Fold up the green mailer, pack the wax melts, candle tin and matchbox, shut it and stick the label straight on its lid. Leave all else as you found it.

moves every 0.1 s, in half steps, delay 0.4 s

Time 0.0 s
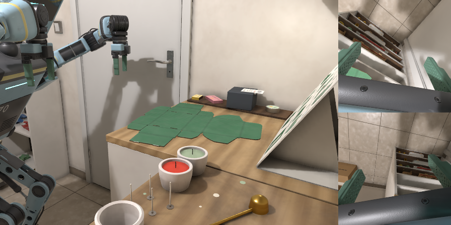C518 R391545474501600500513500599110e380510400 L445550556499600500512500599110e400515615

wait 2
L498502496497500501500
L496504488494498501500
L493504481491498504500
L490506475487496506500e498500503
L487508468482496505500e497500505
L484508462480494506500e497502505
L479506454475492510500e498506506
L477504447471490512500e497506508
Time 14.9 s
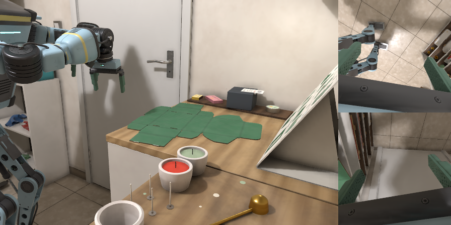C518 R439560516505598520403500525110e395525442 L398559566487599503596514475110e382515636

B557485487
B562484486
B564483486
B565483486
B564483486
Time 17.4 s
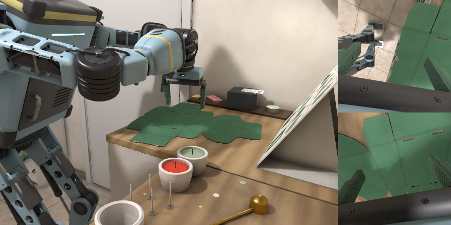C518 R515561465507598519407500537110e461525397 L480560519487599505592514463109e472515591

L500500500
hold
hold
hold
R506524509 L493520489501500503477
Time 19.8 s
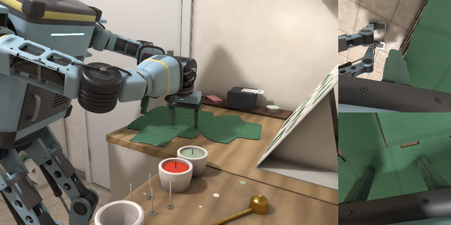C518 R516582473508598520407500536076e459534405 L474585514484599506592517465000e472528587

L508502498
L512502496
L515502495
L515500495500502500500
L514494497498502499500
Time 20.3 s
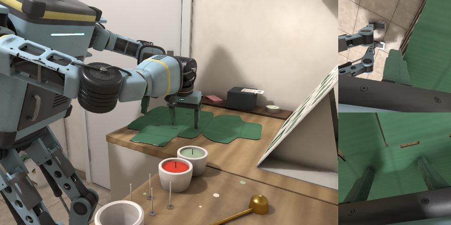C518 R516582473508598520407500536076e459534405 L474585514484599506592517465000e473528587

L511488498498500496500
L509484496497500493500
L509482496497500493500
L515476495495500490500
L519468493492500486500e500478507
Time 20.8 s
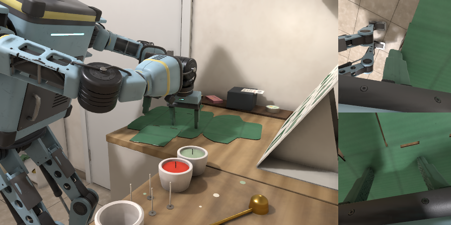C518 R516582473508598520407500536076e459534405 L476585513484598507592518464000e473528586

L525462490491498480500
L535460486488498478500
L549464482481500481500
L563472476475500487500
L572486472476498501500
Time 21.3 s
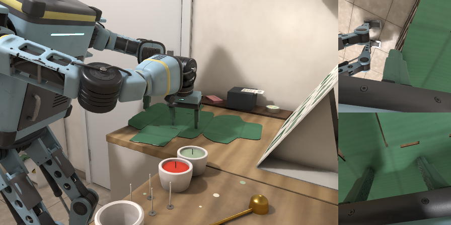C518 R516582473508598520407500536076e459534405 L477579513490599504593510464000e473525587

L575502472483500515500
L568516474490502515500
L564526477496500507500
L554538482
L543546485
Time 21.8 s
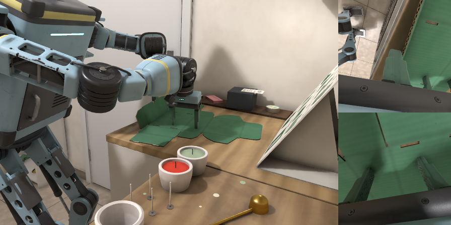C518 R516582473508598520407500536076e459534405 L489570508501599488593495464000e472521590

L530544490
L522540495
L513520501e500498500
L502494508
L490468520
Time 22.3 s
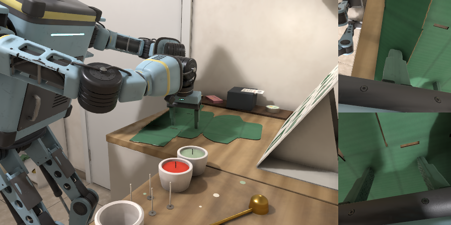C518 R516582473508598520407500536076e459534405 L502576503493598484593500464000e477525583

L481448533499500497500
L474454545498500492500
L472470556495498485500
L473494568491494477500
L479516574488494471500
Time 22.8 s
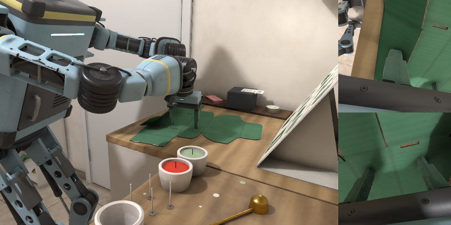C518 R516582473508598520407500536076e459534405 L502574504493598484593500464000e476523584

L491534570490496475500
L505546563494496484500
L515550552496498491500
L518546542
L513530525499500497500
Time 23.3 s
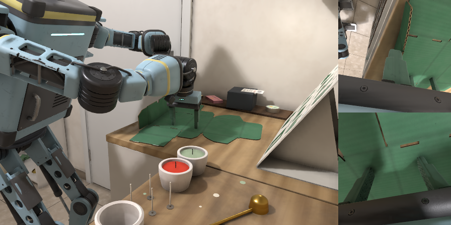C518 R516582473508598520407500536076e459534405 L495568520510597478593483468000e458515602

hold
hold
hold
hold
hold
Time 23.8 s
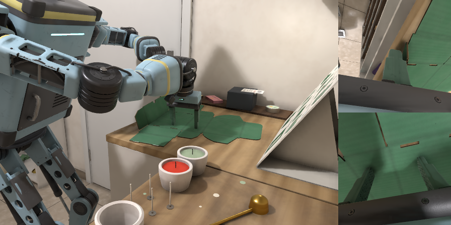C518 R516582473508598520407500536076e459534405 L497579532520595475591473469000e446511609

hold
L503504499
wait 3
L524506492497500505500
L547510482496502507500
L557510474498502506500
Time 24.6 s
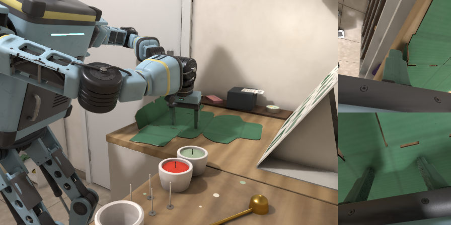C518 R516582473508598520407500536076e459534405 L497579532520595475591473470000e446511609

L555506469504502505500
L544502457509502508500e567530455
L531502447511502512500
L510504443513504517500
L491506443515504521500
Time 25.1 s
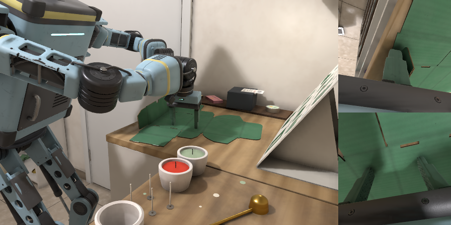C518 R516582473508598520407500536076e459534405 L505581528516595473592476469000e452515606

L474508451513504520500
L465506461509502515500
L460504477504502509500
L469500490
L502488494
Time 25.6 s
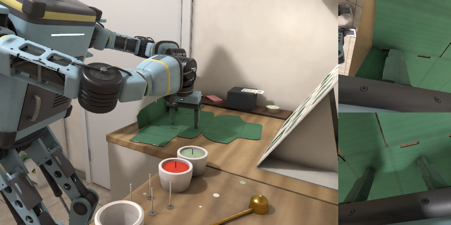C518 R516582473508598520407500536076e459534405 L508581514501599484593493464000e470523592

R500524500 L539474491500498500510
R498506499 L570458494498498496509
R496484495500500500503 L588450499496498491516
R480466483e500488467 L607456499496498483500e525478476
R462456467500500500505 L619466495497498479513e529482466
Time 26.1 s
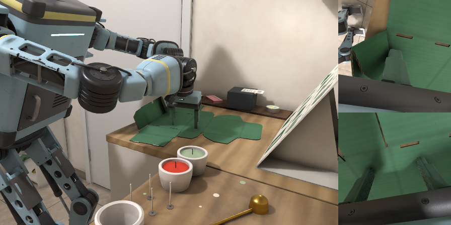C518 R516582473508598520407500536076e459534405 L503580509495599487593499463000e474525587

R441468451 L627478490499498476500e531490458
R429480441502500501506 L632488486499498476503e533496448
R423484435 L628496484501498477500e535498441
R423484435 L620502479502498478500e532500438
R433488446 L610512475502498478500e531504432
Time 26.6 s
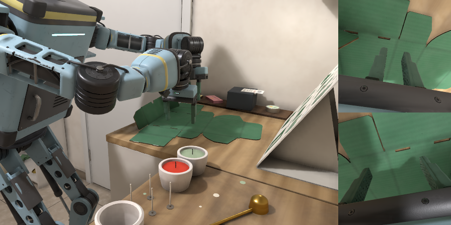C518 R510575468508598519407500536084e459533398 L530569508508598484593487465026e480521580

R450488459499500502500 L606512475501498479500
R472494477 L593514476502500482500
R489500491499500502503 L574514480501500487500
L542510489501500491500
hold
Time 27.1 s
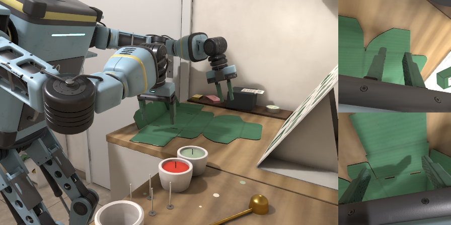C518 R492570452509598520407501537090e451536377 L562569503527595486589469466029e489520564

R499500502
L500504500
hold
hold
hold
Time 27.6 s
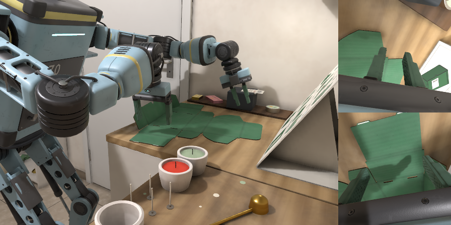C518 R489570450508598519407500537093e449536373 L575570500534593486586463466029e493520551

hold
hold
hold
L497500501
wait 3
R498528492 L509516486500500500486
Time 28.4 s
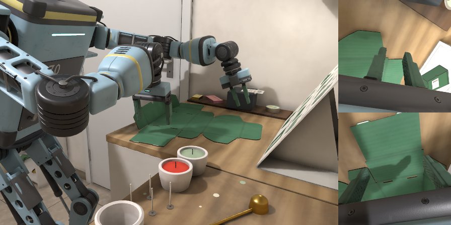C518 R489570450508598519407500537093e449536373 L575571499535593486586463466029e493521551

R497552486 L517532473500498500471
R497558486 L519544467
R499546490 L519544470
R498540496 L511544483
R498532499 L503536495
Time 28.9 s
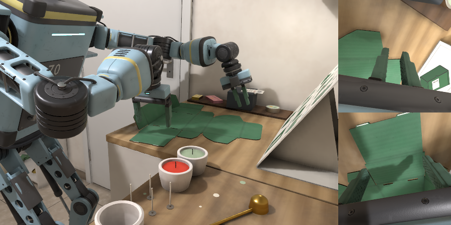C518 R489574449508598519407500537093e448537373 L576573498535593486586463466014e493521550

R500526500 L499530502
L500524500
L503514499
hold
hold
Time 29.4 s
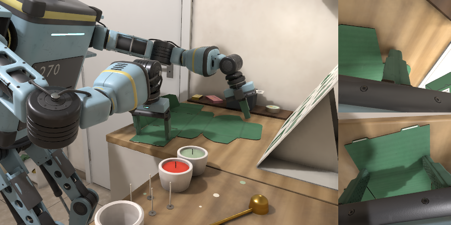C518 R489582447508598520407501537092e445542371 L578583493535593487587463467000e494525540

L496510502
L491508504
L484506506
R500526500 L481502507498500503500
L489492507492500505500
R500526500499500502500 L495480504486500508500
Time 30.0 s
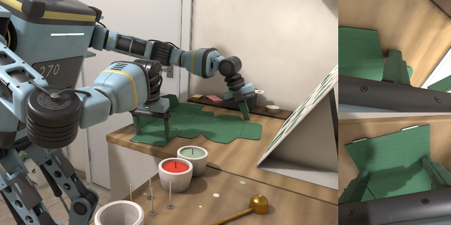C518 R489582447508598520407500537092e445542371 L578584493536592487586462466000e493526540

L494466501473500513500e498488525
L492458502460498518500
L486452503457492523500
L482450505460484526500
L479448508467472534500
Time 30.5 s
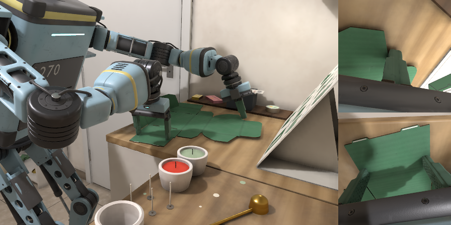C518 R489582448508598519407500536092e445542371 L575583495534592482587462469000e493527546

L473448509477462540500
L472452511486460541500
L475460510494464536500
L484478506498478522500
L493492500
